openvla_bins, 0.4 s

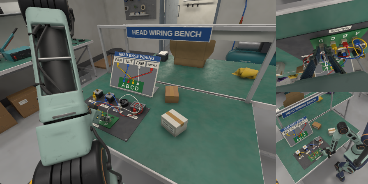R -189 159 788, 30 32 90, -91 -18 37, 17. Base. Camera 1408, -8 -82 -56

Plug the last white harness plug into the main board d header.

128 134 131 128 128 128 0 128 128 128
